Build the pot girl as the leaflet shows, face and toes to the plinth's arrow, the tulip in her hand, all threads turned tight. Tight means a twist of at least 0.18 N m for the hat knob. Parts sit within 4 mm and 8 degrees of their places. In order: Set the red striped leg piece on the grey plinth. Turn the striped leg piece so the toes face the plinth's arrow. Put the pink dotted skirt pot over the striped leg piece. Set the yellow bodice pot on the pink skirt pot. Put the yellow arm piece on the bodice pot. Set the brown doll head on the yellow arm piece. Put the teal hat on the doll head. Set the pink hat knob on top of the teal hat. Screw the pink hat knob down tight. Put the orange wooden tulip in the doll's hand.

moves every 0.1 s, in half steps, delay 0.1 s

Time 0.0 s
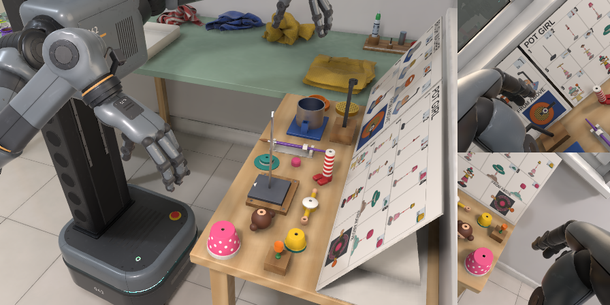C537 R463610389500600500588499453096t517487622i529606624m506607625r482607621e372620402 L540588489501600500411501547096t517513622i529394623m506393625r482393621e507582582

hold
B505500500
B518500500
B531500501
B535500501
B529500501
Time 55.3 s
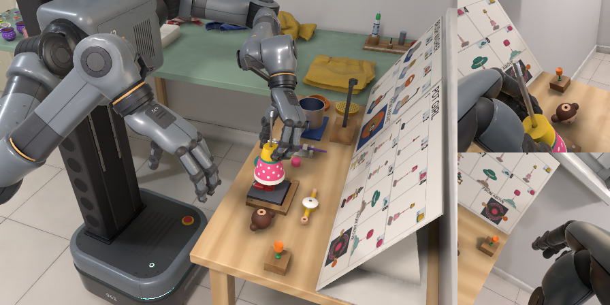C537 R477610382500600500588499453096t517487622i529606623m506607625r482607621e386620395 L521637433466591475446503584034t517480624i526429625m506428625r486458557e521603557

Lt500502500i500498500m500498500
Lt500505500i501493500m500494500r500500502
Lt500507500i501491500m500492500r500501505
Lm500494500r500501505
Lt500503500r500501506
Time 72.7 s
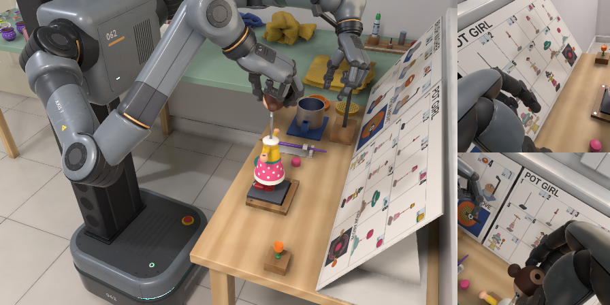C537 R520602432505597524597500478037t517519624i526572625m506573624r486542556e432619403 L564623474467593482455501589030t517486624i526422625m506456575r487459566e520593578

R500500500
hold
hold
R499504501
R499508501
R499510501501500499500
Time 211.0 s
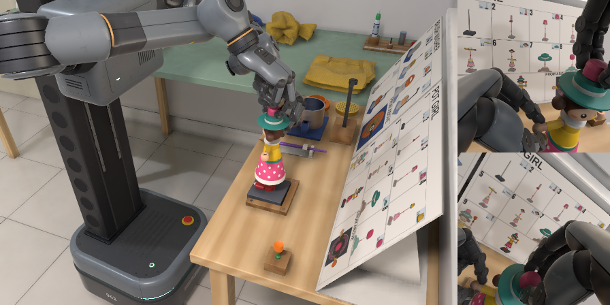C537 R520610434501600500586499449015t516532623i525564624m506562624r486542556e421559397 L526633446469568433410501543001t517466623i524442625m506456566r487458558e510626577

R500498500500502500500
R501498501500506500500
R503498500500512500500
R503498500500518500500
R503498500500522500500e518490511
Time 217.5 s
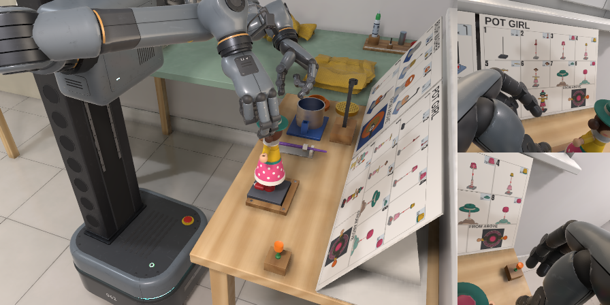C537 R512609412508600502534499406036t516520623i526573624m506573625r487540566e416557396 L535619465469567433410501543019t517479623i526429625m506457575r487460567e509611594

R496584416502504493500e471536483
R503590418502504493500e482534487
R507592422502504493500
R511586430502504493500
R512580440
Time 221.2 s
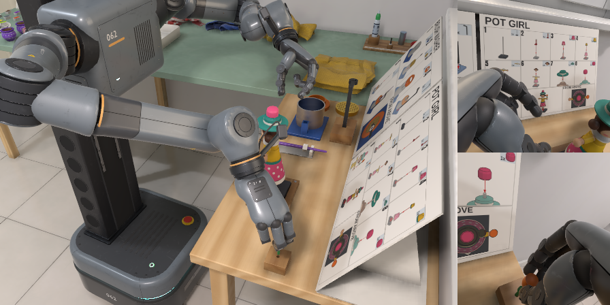C537 R519646381517598506533500406011t517532623i525561625m506558624r487540561e416575391 L536619465469567433410501543019t517479623i526429625m506457575r487460567e509611594

R482416563503462500500r500500497e453458502
R478416580503458500500
R476420590501454501500
R479426593503456500500t501507498r500501499
R485434590503462500500
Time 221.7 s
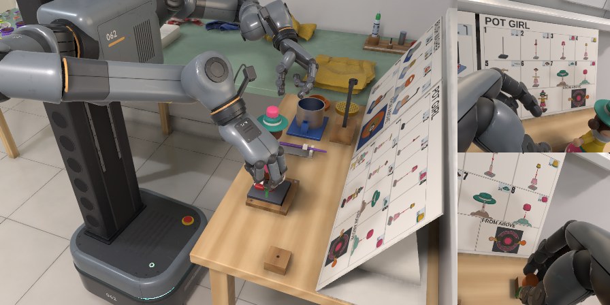C537 R514624401513598512566500425011t517532623i525561625m506558625r487540558e404566391 L535619465469567433410501543019t517479623i526429625m506457575r487460567e509611594

R491450576503470503500
R495466556503482503500r500501499
R499482534501490501500
R499494514
R500498503
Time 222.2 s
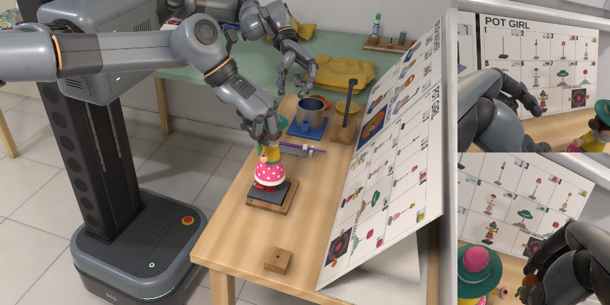C537 R512614417510598515579502439011t517532623i525561625m506558625r487542557e401562392 L536619465469567433410501543019t517479623i526429625m506457575r487460567e509611594

hold
hold
R501500501
R504500504499502499500
R505502509497502497500
R505502509
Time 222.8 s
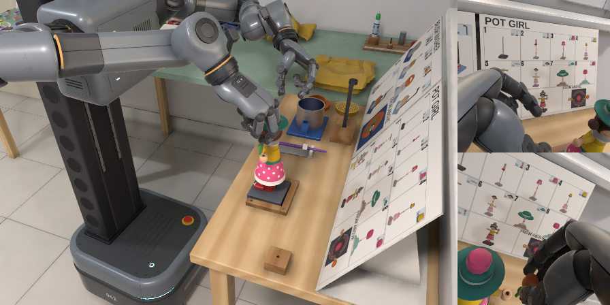C537 R512614417511598515579501439011t517532623i525561625m506558625r487542557e402562392 L535619465469567433410501543019t517479623i526429625m506457575r487460567e509611594

R505502509499500499500
R505502509497500497500
R505504509
R503506506
R503508503
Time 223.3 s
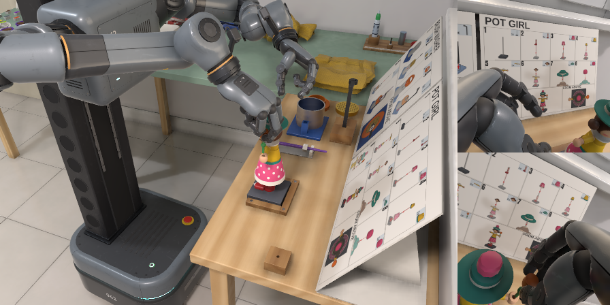C537 R514615420512598513579498439011t517532623i525561625m506558625r487542557e404562392 L535619465469567433410501543019t517479623i526429625m506457575r487460567e509611594

R501510501499500499500
R500510500e501496501
R500510500
R500508500
R499510499
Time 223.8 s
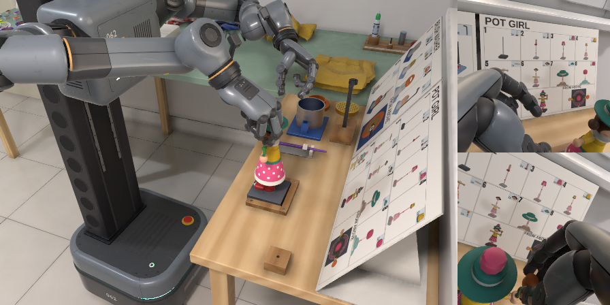C537 R514617420513598513579498439011t517532623i525561625m506558625r487542557e404562392 L535619465469567433410501543019t517479623i526429625m506457575r487460567e509611594

R499512499
R500512500
R499510501
R499510501
R500508500t501503499i500498499m500499499
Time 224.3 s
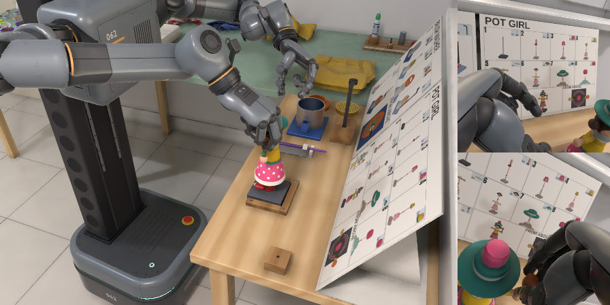C537 R514620420513598513579498439011t517532623i525561625m506558625r487542557e405563392 L536619465469567433410501543019t517479623i526429625m506457575r487460567e509611594

Rt501500500i500499500m500499500
R500502500t500499500i500501500m500501500
Rt500499500i500502500m500502500
Rt499498500i500503500m500503500
Rt500497500i500503500m500504500
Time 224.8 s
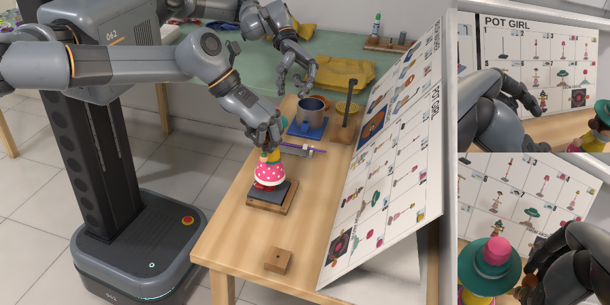C537 R514621420513598513579498439015t517530623i525563625m506560624r487542557e405564392 L535619465469567433410501543019t517479623i526429625m506457575r487460567e509611594

Rt500494500i501506500m500509500r500499504
Rt500496500r500499505
Rt500497500m500505500r500499505
R499496499i500501500r500499505
R495484491r500499505
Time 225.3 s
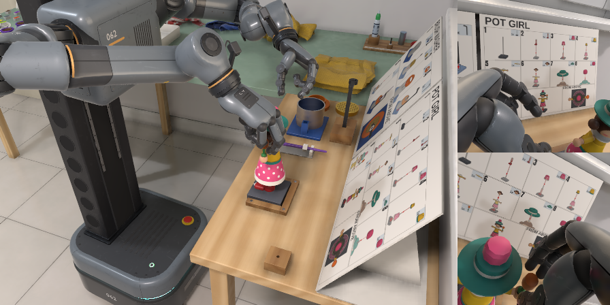C537 R514621420513598513579498439028t517525623i526569625m506569625r487541562e405564392 L535619465469567433410501543019t517479623i526429625m506457575r487460567e509611594

R488470484
R481456477
R477448469t500497500i500503500m500503500
R472446455t500491500i501508500m500509500
R472450446t500486500i501513500m500514500
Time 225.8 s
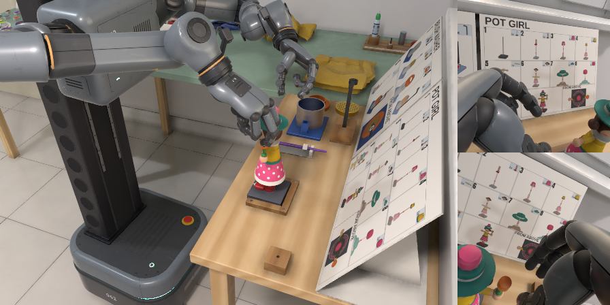C537 R510611414513598513579498439031t517523623i526571625m506571625r487540566e398562392 L535619465469567433410501543019t517479623i526429625m506457575r487460567e509611594

R478464455t500487500i501512500m500512500
R486478470
R493490487m500503500
hold
R500500500
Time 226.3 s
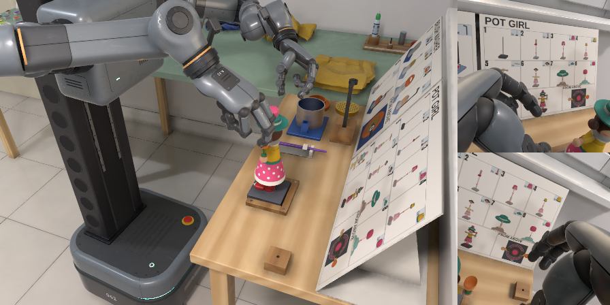C537 R505604405513598513579498439059t517509623i527584625m506585625r487540566e390561393 L535619465469567433410501543019t517479623i526429625m506457575r487460567e509611594

hold
hold
hold
hold
hold
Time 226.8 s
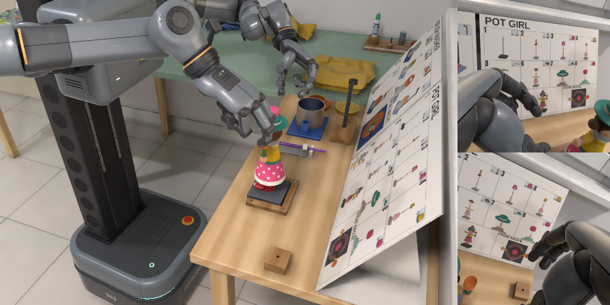C537 R505604405513598513579498438060t517509623i527584625m506585625r487540566e390561393 L535619465469567433410501543019t517479623i526429625m506457575r487460567e509611594

hold
hold
hold
hold
hold
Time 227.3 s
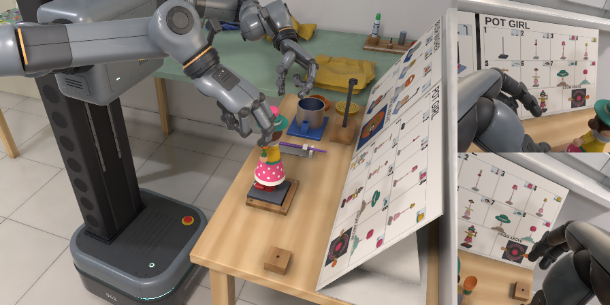C537 R505604405513598513579498438060t517509623i527584625m506585625r487540566e390561393 L535619465469567433410501543019t517479623i526429625m506457575r487460567e509611594

done
